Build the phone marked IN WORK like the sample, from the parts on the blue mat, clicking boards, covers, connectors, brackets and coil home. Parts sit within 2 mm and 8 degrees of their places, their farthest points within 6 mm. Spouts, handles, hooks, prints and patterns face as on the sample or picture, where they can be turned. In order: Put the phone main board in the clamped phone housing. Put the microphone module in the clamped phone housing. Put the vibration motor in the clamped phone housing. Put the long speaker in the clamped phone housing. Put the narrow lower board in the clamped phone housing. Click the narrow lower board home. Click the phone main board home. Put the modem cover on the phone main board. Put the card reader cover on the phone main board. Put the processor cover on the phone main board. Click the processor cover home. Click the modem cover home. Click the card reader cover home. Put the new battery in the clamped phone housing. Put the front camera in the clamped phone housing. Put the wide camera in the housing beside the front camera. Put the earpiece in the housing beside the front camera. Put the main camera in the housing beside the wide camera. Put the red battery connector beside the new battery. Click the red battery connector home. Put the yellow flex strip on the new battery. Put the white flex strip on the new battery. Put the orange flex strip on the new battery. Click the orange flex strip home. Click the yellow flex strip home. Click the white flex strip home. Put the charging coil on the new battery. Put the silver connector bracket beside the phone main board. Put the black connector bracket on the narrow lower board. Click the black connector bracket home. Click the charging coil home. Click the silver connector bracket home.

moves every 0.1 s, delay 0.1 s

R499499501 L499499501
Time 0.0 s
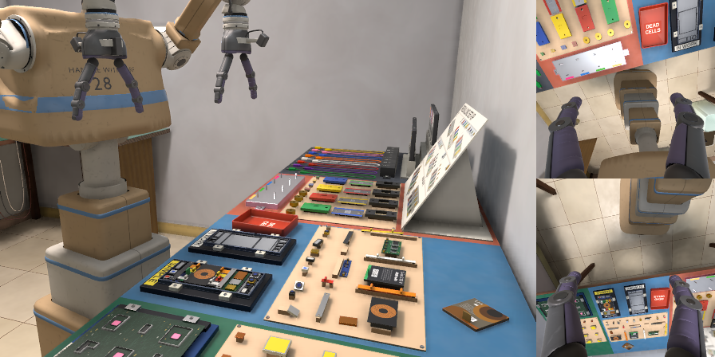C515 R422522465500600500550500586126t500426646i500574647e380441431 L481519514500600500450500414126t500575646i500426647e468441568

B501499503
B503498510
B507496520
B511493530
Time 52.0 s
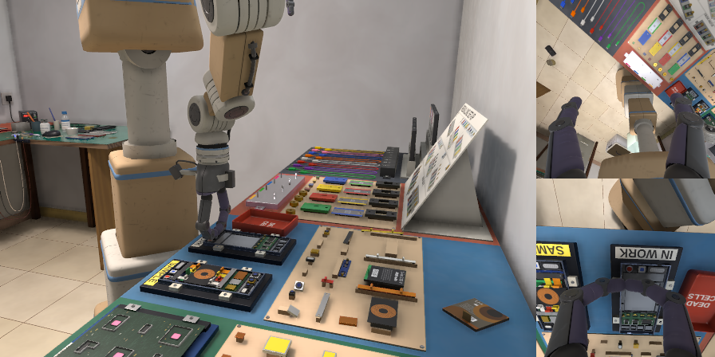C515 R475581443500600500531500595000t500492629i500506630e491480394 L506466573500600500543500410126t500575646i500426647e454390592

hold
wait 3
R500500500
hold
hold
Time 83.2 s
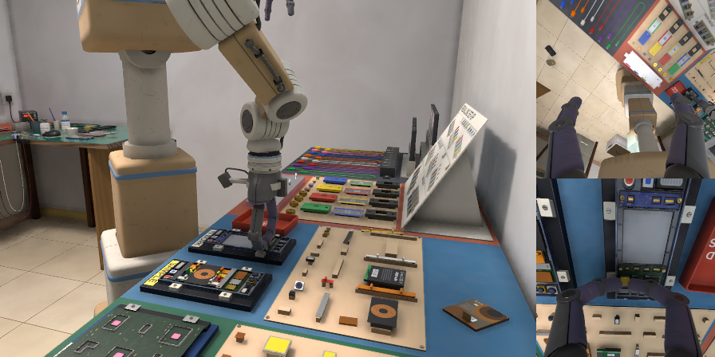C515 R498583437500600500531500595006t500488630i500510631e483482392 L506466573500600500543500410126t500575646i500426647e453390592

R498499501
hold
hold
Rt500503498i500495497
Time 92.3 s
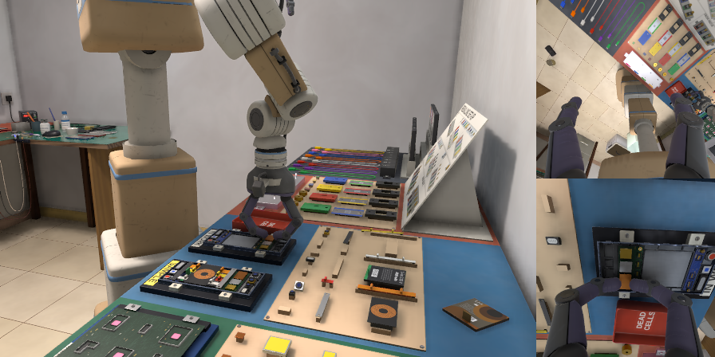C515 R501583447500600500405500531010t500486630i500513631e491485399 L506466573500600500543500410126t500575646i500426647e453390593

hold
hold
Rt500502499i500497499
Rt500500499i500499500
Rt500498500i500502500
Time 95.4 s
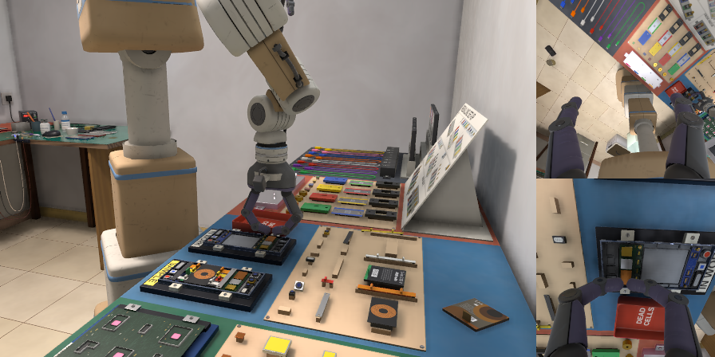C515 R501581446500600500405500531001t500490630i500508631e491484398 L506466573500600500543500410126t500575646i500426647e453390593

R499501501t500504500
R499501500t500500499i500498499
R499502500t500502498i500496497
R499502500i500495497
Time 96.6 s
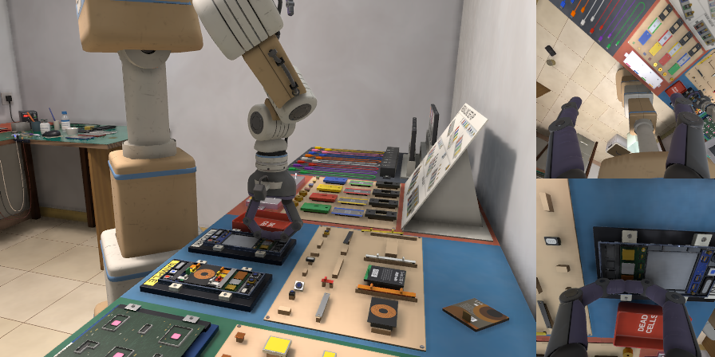C515 R502585446500600500405500531000t500493626i500504626e490485399 L506466573500600500543500410126t500575646i500426647e454390592

R498501500
R498493500
R498491501i500478486
R498491501t500513491i500478484
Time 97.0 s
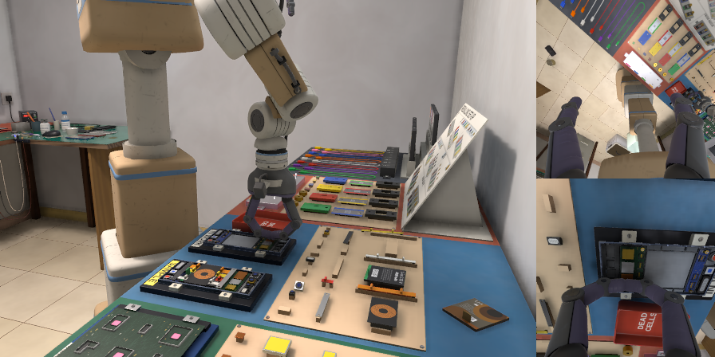C515 R502583446500600500405500531000t500494629i500504629e491484398 L506466573500600500543500410126t500575646i500426647e454390592

R498493501
Rt500514490
hold
R499499500
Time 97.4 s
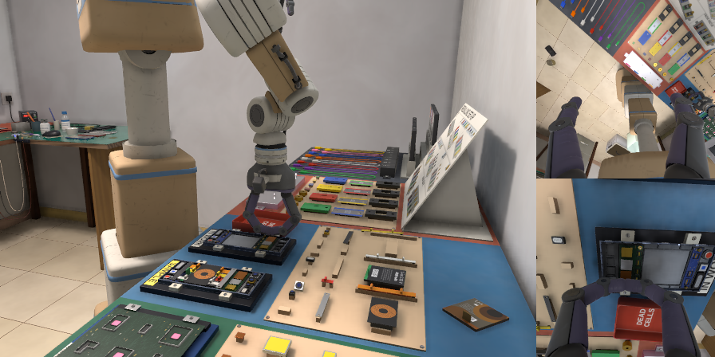C515 R501581447500600500405500531000t500494629i500504630e491484398 L506466573500600500543500410126t500575646i500426647e453390593

hold
Rt500511492i500482486
R497498496t500507495i500487491
R495498490t500503497i500493495
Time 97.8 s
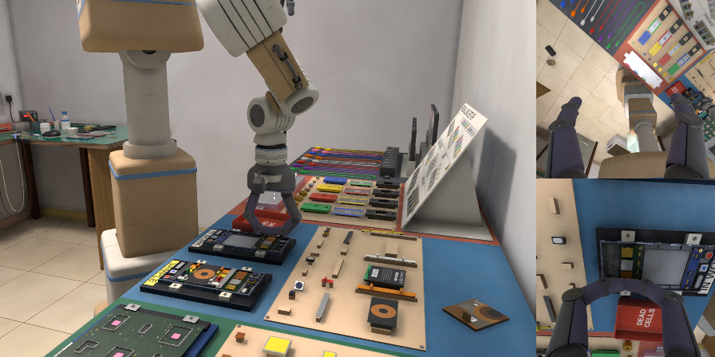C515 R501581446500600500405500531000t500494629i500504630e491483397 L506466573500600500543500410126t500575646i500426647e453390593

R494501488t500498499i500500499
R495503488t500498499i500501499
R497505493t500499500
R498506498
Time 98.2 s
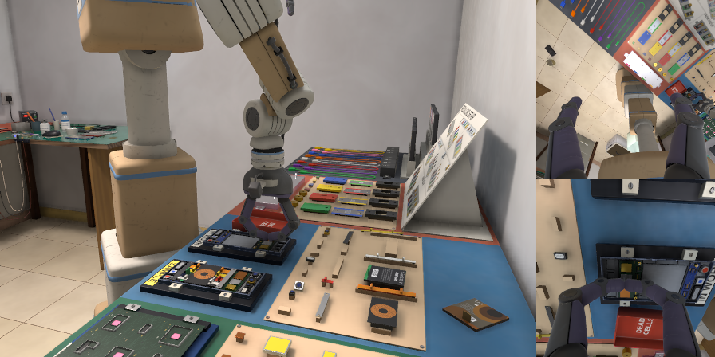C515 R500583441500600500405500531000t500491629i500505629e490481395 L506466573500600500543500410126t500575646i500426647e453390593

R498507500t500504498i500494497
R498507500t500510494i500485490
R498509501t500514492i500479486
R497509501i500481488
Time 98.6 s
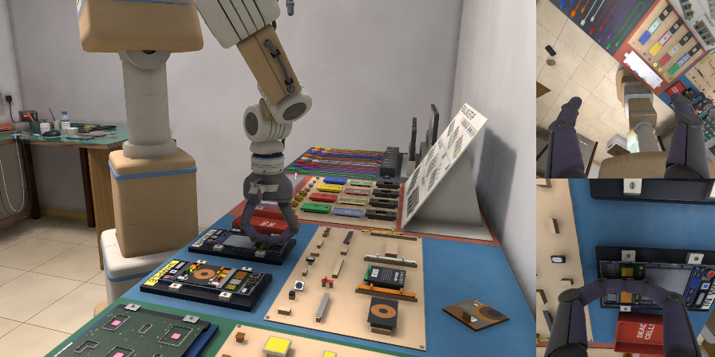C515 R500585441500600500405500531000t500492626i500504626e489482395 L506466573500600500543500410126t500575646i500426647e454390592

R498509501
Rt500513495i500480489
R498503501t500514495
R498494501
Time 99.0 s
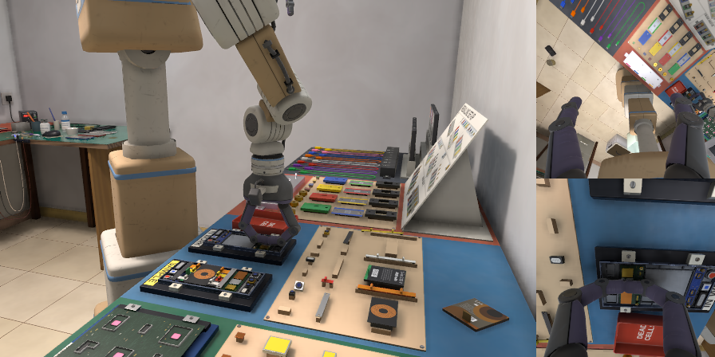C515 R500584441500600500405500531000t500493626i500504627e489482395 L506466573500600500543500410126t500575646i500426647e454390592

R498490501
R498490501t500514491i500479485
R498493501i500478484
hold
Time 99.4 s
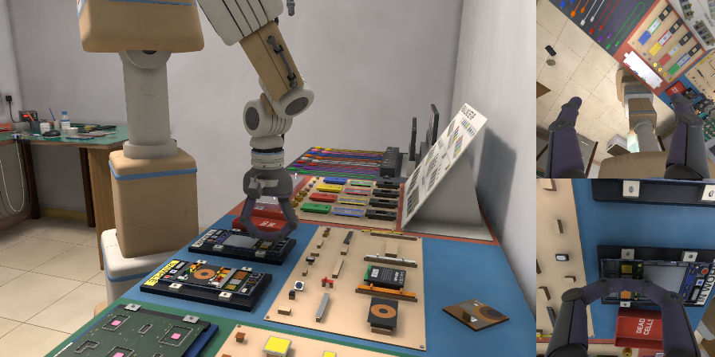C515 R500582441500600500405500531000t500494629i500504629e490480394 L506466573500600500543500410126t500575646i500426647e453390593

R499498500
hold
hold
Rt500511492i500482487
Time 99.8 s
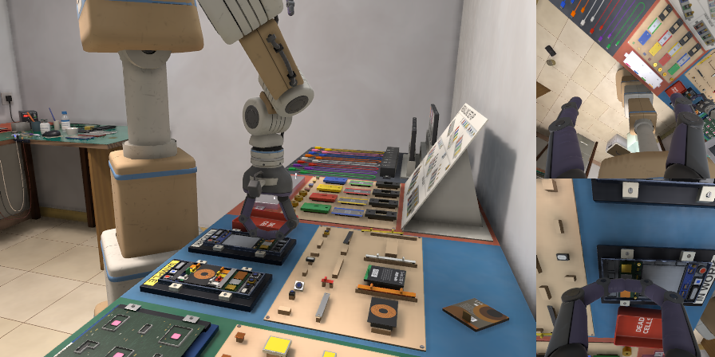C515 R500581441500600500405500531000t500494629i500504629e490480394 L506466573500600500543500410126t500575646i500426647e453390592

R498498499t500507495i500487491
R497499495t500503498i500493496
R496500491t500498500i500500499
R495502491i500501500
R496504493t500499499
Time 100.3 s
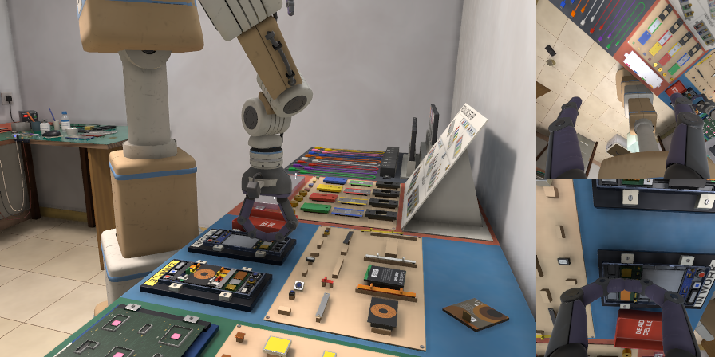C515 R499582438500600500405500531000t500491629i500505630e489479392 L506466573500600500543500410126t500575646i500426647e453390593

R498506497
R498506500t500501499i500498499
R498506501t500507496i500490493
R499508500t500513492i500482487
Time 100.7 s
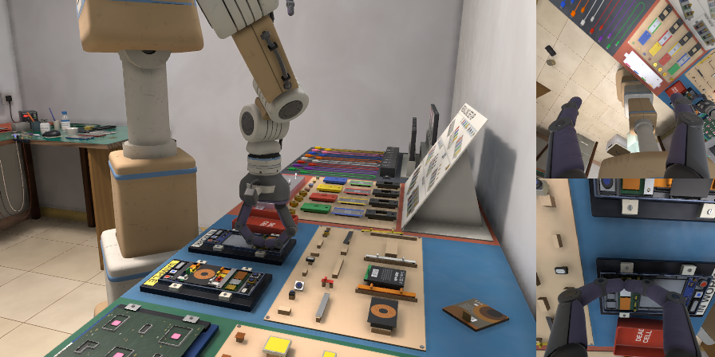C515 R498584437500600500405500531000t500491628i500505628e489479393 L506466573500600500543500410126t500575646i500426647e453390593

R498510500t500515492i500480487
R498510500t500514494
hold
R498509500i500480489
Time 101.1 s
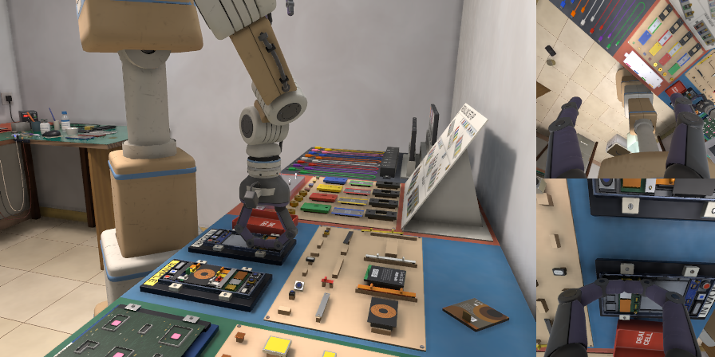C515 R498585437500600500405500531000t500492625i500504626e488479393 L506466573500600500543500410126t500575646i500426647e454390592

hold
Rt500514495
R498507500i500480490
R498501500t500508499i500488496
R500492499t500498502i500502501
R506482496t500493503i500510503
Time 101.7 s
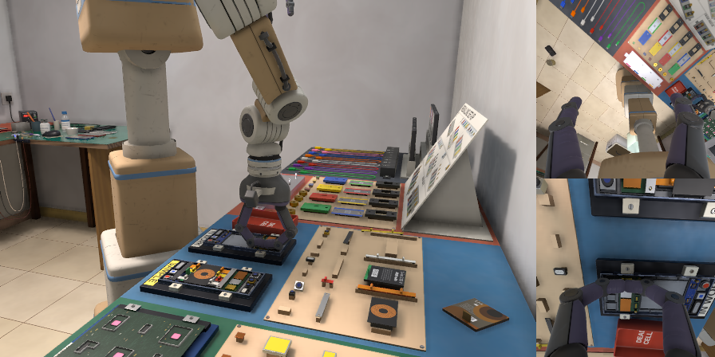C515 R498584437500600500405500531000t500493628i500504628e489479392 L506466573500600500543500410126t500575646i500426647e454390592

R516476491t500493502i500510502
R529482483499501500500
R540491477499502500500
R543496475500502500500
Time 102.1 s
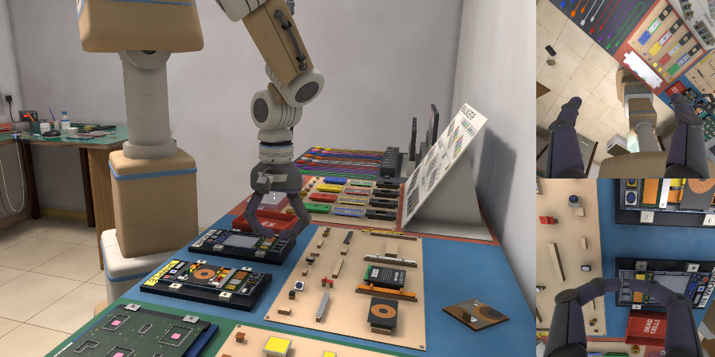C515 R508577432500600500405500532011t500486630i500513630e494472390 L506466573500600500543500410126t500575646i500426647e453390593

R545497474
R544498474500501500500
R543498475
R537498478500501499500
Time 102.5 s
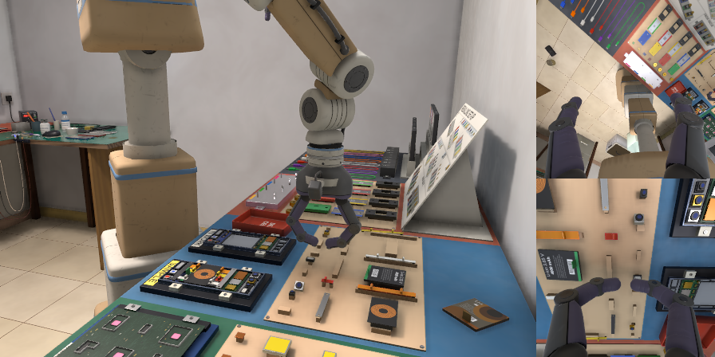C515 R528577421500600500406499534012t500485630i500514630e498471392 L506466573500600500543500410126t500575646i500426647e453390593

R531498482499502499500
R521499487
R513499492
hold
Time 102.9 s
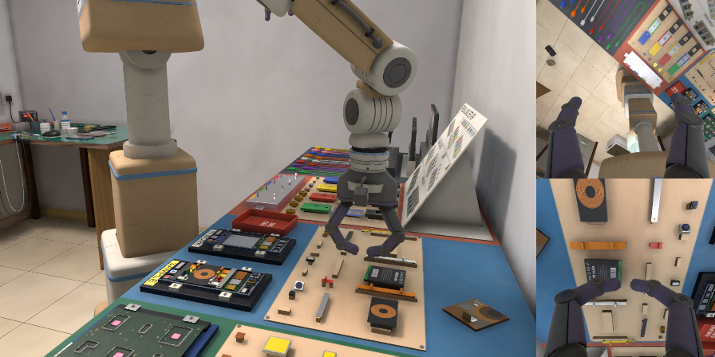C515 R540577414500600500406500535012t500485630i500514630e502472396 L506466573500600500543500410126t500575646i500426647e453390593

hold
R498498500500500500500
hold
R499500501
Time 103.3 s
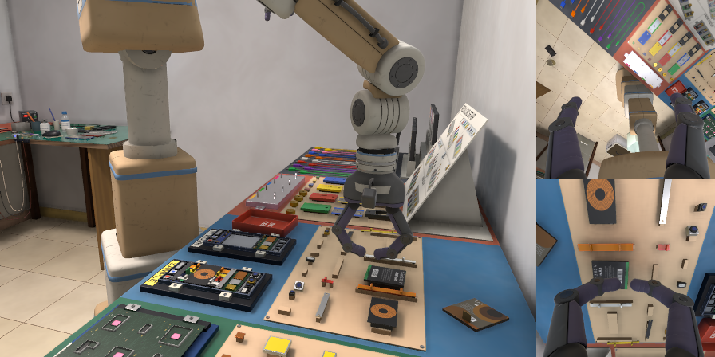C515 R541577413500600500406500535012t500485630i500514630e502472396 L506466573500600500543500410126t500575646i500426647e453390593

R499508501
R498514501
R499515501
R498512501
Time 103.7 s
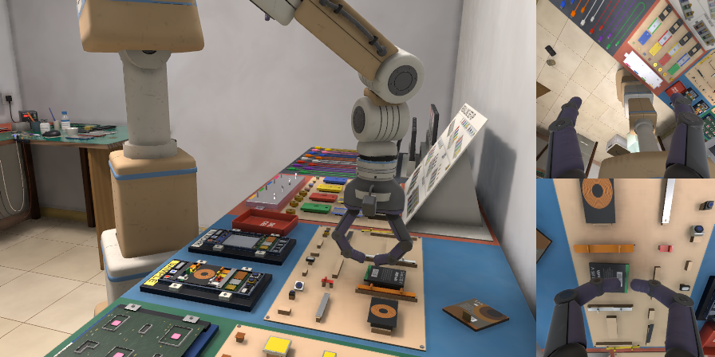C515 R541581413500600500406500535012t500485630i500514630e503476399 L506466573500600500543500410126t500575646i500426647e453390593

R498506500500499499500
hold
hold
hold
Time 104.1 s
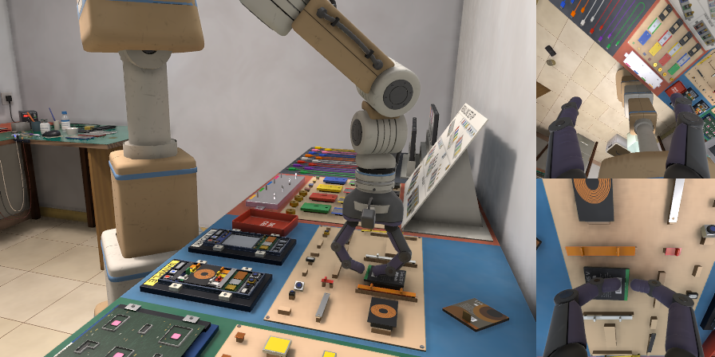C515 R541584413500600500406500534012t500485630i500514630e502477400 L506466573500600500543500410126t500575646i500426647e453390593

hold
Rt500503500i500498500
Rt500506500i500495500
R499498501
Rt500504500i500495500
Rt500504500i500495500
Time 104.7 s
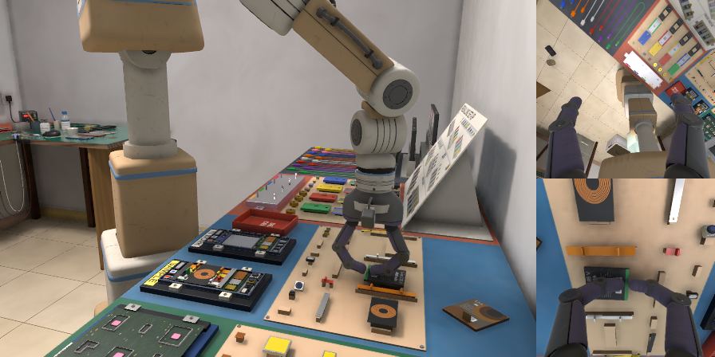C515 R541584413500600500406500535002t500491630i500510631e502477400 L506466573500600500543500410126t500575646i500426647e453390593

R499498500t500504500i500495500
Rt500500499i500499499
Rt500502497i500494496
Rt500504495i500490493
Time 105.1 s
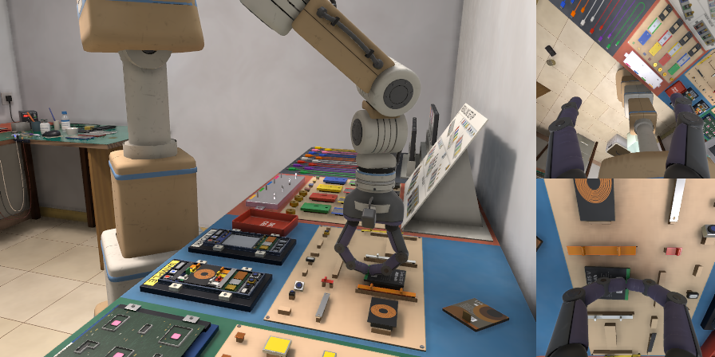C515 R541584413500600500406500534000t500492630i500508631e502477400 L506466573500600500543500410126t500575646i500426647e453390593

Rt500506495i500489493
Rt500507496
hold
hold
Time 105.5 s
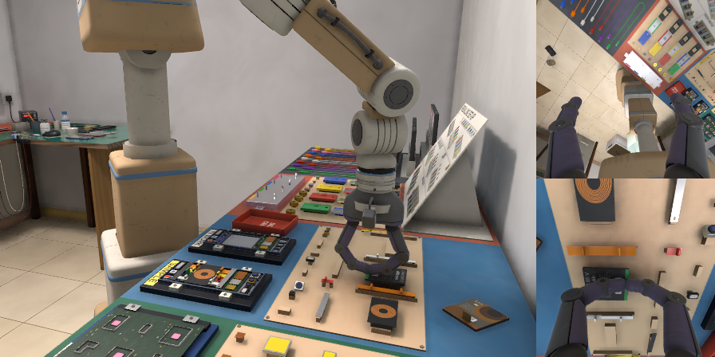C515 R541584413500600500406500535000t500493629i500506630e502477400 L506466573500600500543500410126t500575646i500426647e453390593

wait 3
R498497500
hold
hold
R498491501
R497484502
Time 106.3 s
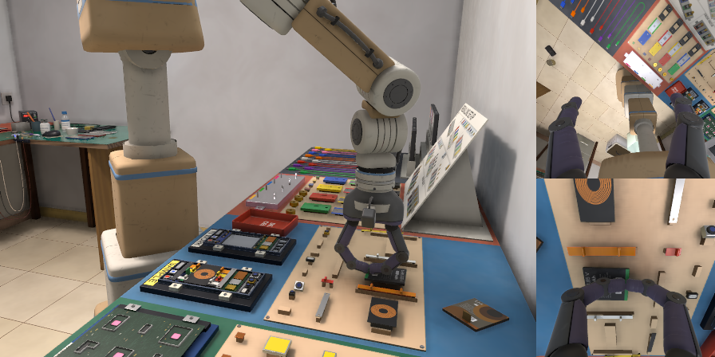C515 R541584413500600500406500535000t500493629i500506630e502476399 L506466573500600500543500410126t500575646i500426647e453390593

R488480506
R477481513
R465486519
R457493523500499500500
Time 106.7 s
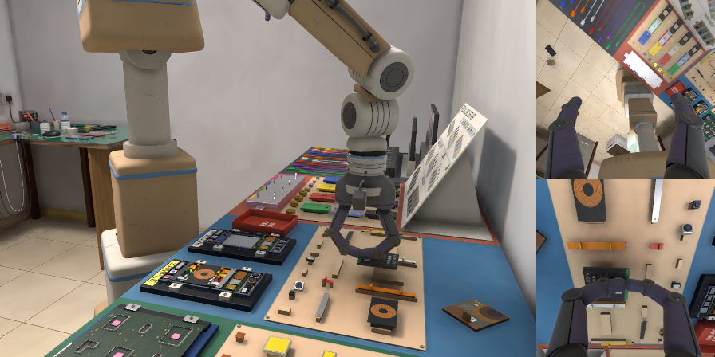C515 R535577417501600500406501535000t500493629i500506630e499470393 L506466573500600500543500410126t500575646i500426647e453390593

R454497525
R454498526500499501500
R454499527
R455499526501499500500
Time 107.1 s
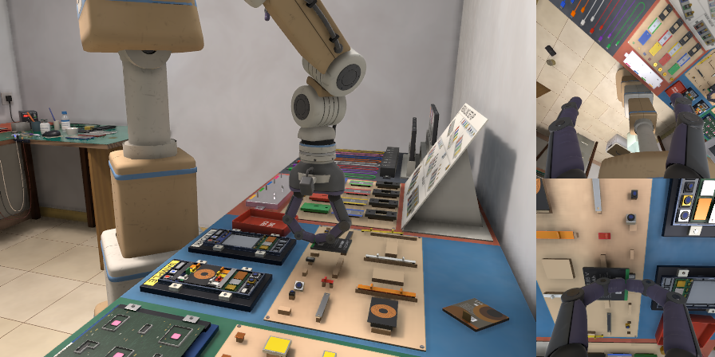C515 R516576427500600499406501533000t500493629i500506630e494471390 L506466573500600500543500410126t500575646i500426647e453390593

R454499525
R453498526
R454499526500499501500
R456500525
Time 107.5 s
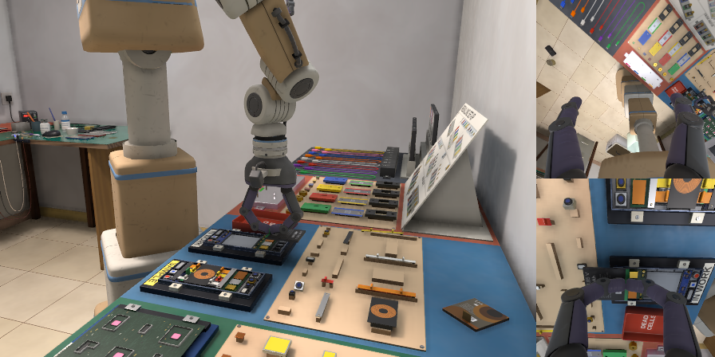C515 R496576437501600500405501532000t500493629i500506630e489476391 L506466573500600500543500410126t500575646i500426647e453390593

R459502523500499500500
R467504518
R479508511500499500500
R491511505
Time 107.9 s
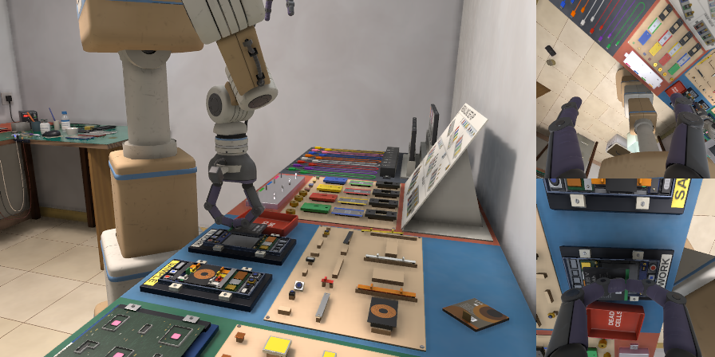C515 R481578446500600500405500531000t500493629i500506630e483483393 L506466573500600500543500410126t500575646i500426647e453390592

R497507501
hold
R499499500
hold
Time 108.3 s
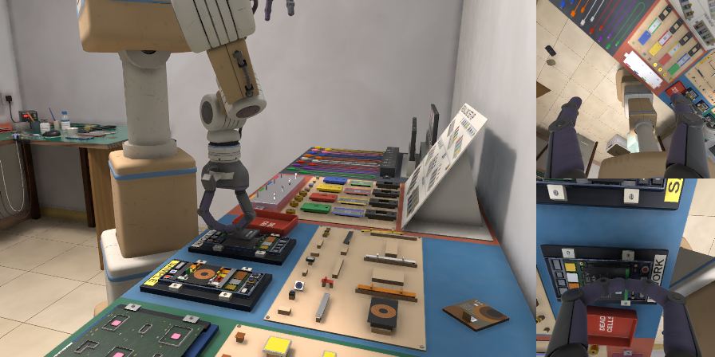C515 R480580447500600500405500531000t500493629i500506630e482484394 L506466573500600500543500410126t500575646i500426647e454390592

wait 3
R499499500
hold
hold
R499499501
R499501501
R499502501
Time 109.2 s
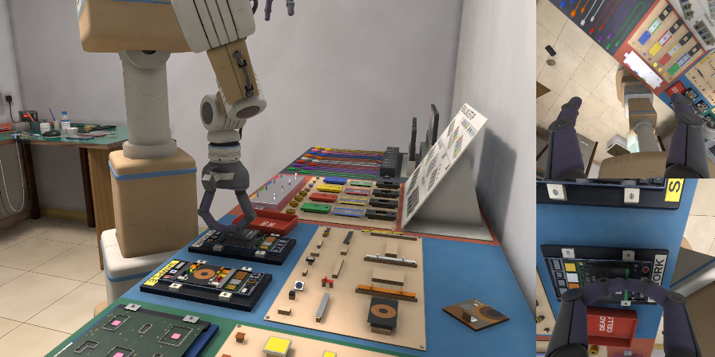C515 R480581447500600500405500531000t500493629i500506630e482484394 L506466573500600500543500410126t500575646i500426647e453390592

R499503500
R499503500
R499503500
R499503500
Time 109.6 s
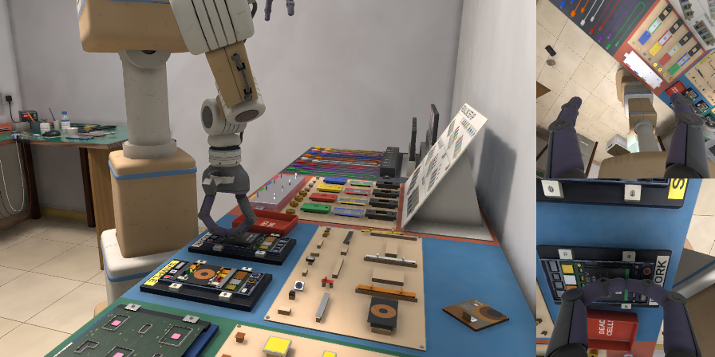C515 R480583447500600500405500531000t500493629i500506630e482485394 L506466573500600500543500410126t500575646i500426647e453390592

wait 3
Rt500503499i500494497
Rt500500499i500499500
Rt500498500i500502500
Rt500496500i500504500
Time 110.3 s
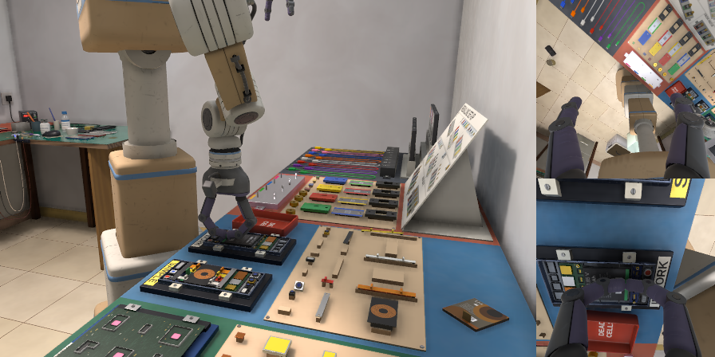C515 R480583447500600500405500531000t500492629i500507630e482485394 L506466573500600500543500410126t500575646i500426647e453390592

Rt500494501i500507500
Rt500494500i500507500
Ri500504500
Rt500499500
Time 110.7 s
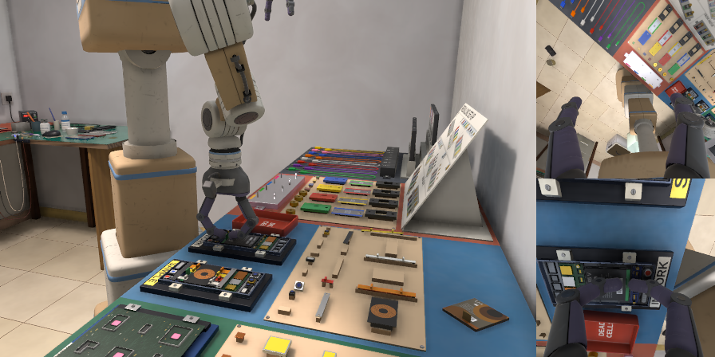C515 R480583447500600500405500531011t500486630i500513630e482485394 L506466573500600500543500410126t500575646i500426647e453390592

R499495501
R499488500i500500501
R504484492
R511485479500500499500
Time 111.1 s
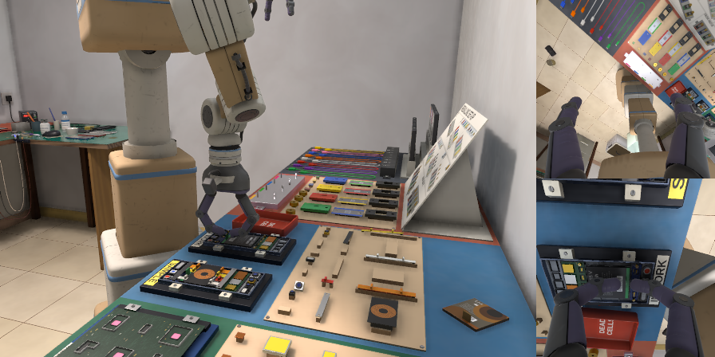C515 R480580446500600500405500531012t500486630i500514630e483482393 L506466573500600500543500410126t500575646i500426647e453390592

R518489467
R524494458500501498500
R527497454
R527498454500500498500
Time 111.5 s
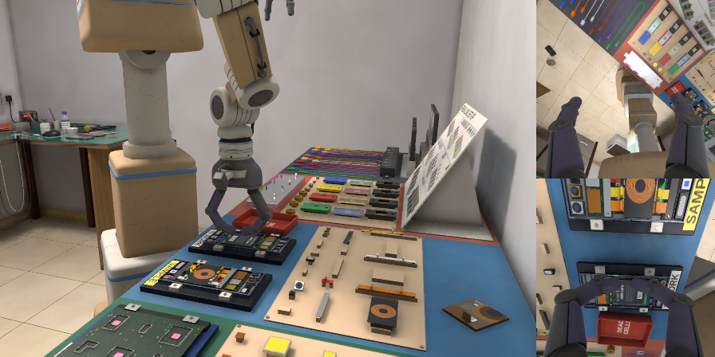C515 R489577431502600500405502532012t500486630i500514631e488468385 L506466573500600500543500410126t500575646i500426647e453390592

R527498454
R527498454500500498500
R525499457500500498500
R522499461500500498500
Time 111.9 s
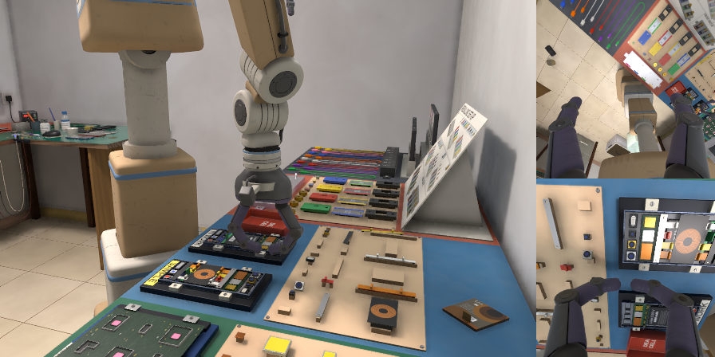C515 R502577411504600500405504531012t500486630i500514631e491457383 L506466573500600500543500410126t500575646i500426647e453390593

R517500469
R512500478
R506501488500501499500
R502500495
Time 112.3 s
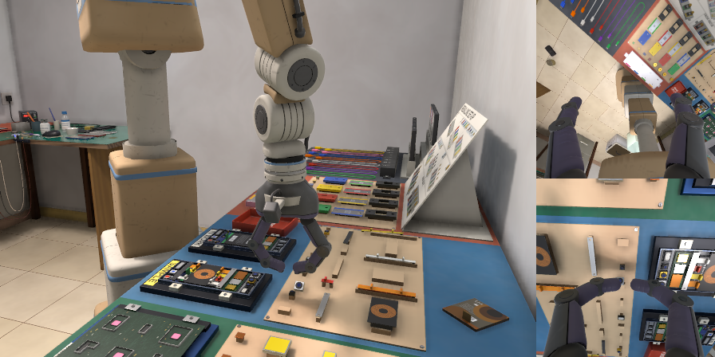C515 R509578400505600500405505531012t500486630i500514631e492455382 L506466573500600500543500410126t500575646i500426647e453390593

hold
hold
hold
R498506501500499501500
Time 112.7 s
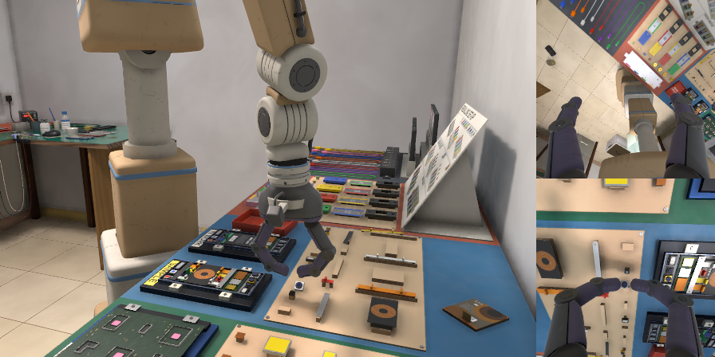C515 R510578399506600501405505532012t500486630i500514631e492455382 L506466573500600500543500410126t500575646i500426647e453390593

R499514501500499503500
R499516501499500504500
R499513501499500503500
R499507501500500502500
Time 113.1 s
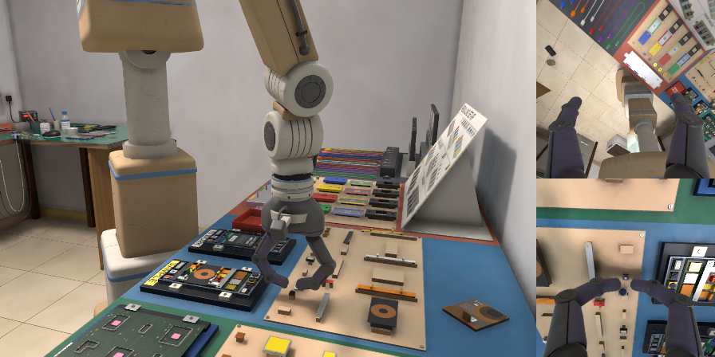C515 R510585399501600500405501531012t500486630i500514631e491463384 L506466573500600500543500410126t500575646i500426647e453390593

hold
hold
hold
Rt500505500i500495499
R499498500
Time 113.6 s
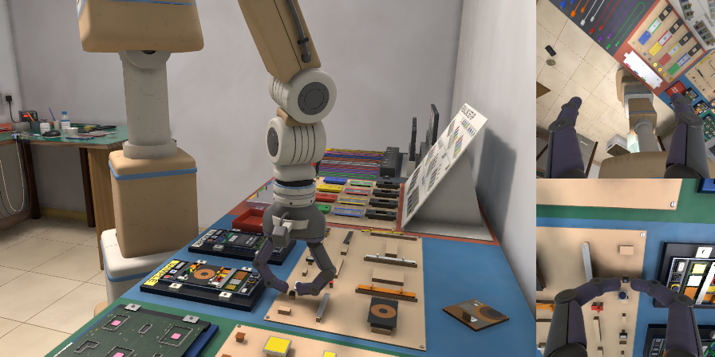C515 R510585399500600500405500531010t500487630i500513631e491464385 L506466573500600500543500410126t500575646i500426647e453390593

Ri500495500
Rt500503500i500495500
Rt500499500i500499500
Rt500501499i500497498
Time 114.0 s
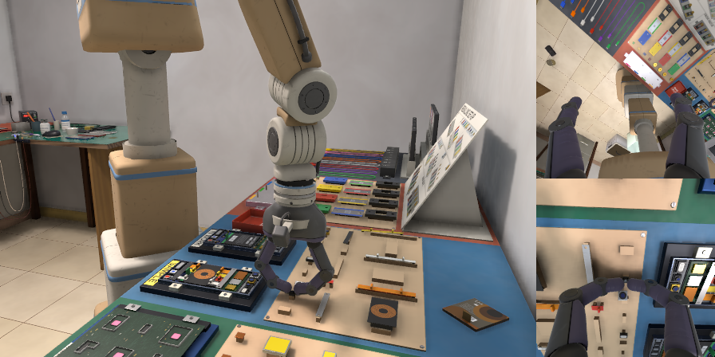C515 R510585399500600500405500531003t500490630i500509631e491464385 L506466573500600500543500410126t500575646i500426647e453390593

Rt500502498i500495497
Ri500496497
Rt500504498i500495497
hold
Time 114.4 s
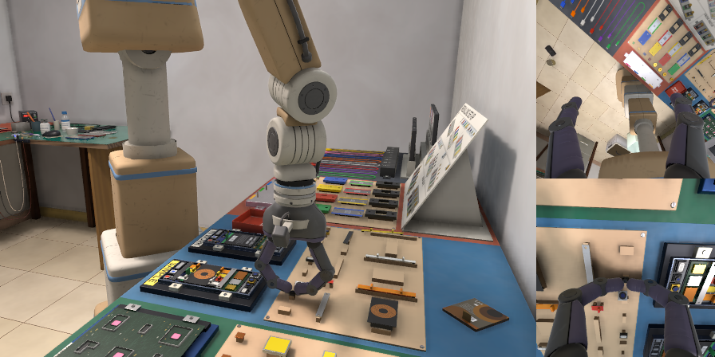C515 R510585399500600500405500531003t500490630i500509631e491464385 L506466573500600500543500410126t500575646i500426647e453390593

hold
R498490501
R498482502500502500500
R498479508499509500500
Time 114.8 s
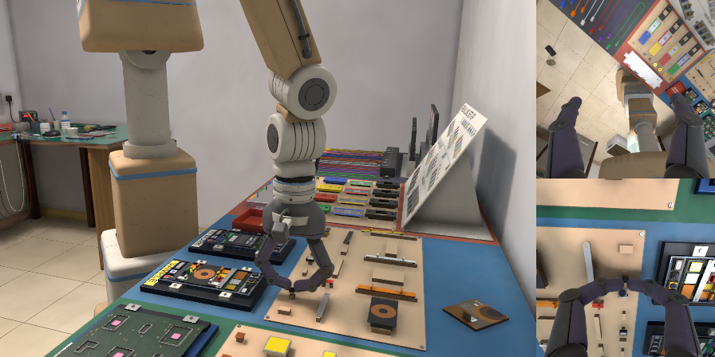C515 R509582400500600500405500533003t500490630i500509631e491460384 L506466573500600500543500410126t500575646i500426647e453390593

R498481516500518500500
R497487523500526500500
R496495527500530500500
R497498529500532500500
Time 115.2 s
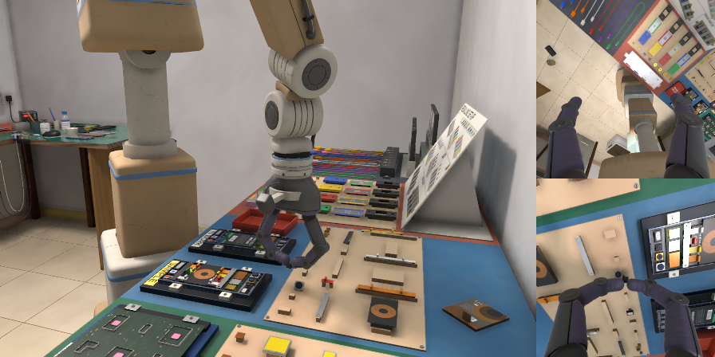C515 R508577408500600500422500563003t500490630i500509631e492459384 L506466573500600500543500410126t500575646i500426647e453390593

R497499528500532500500
R497499530500532500500
R496499530500532500500
R496498529500532500500
